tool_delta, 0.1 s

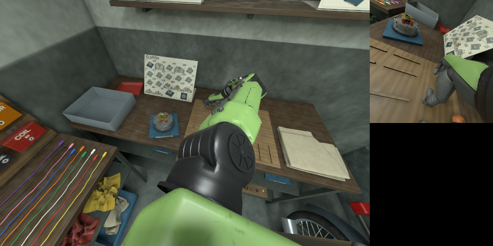R 186 624 610, -5 99 -11, -90 1 44, 28, tips 15 17 107, 16 77 108, 7 43 74, -10 40 66. Base. Head -66 52. Camera 689, 0 79 61, 100 0 0

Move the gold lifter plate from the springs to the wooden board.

R521549500500499489501t501499500i500500500m500500500r500500499 B500500500
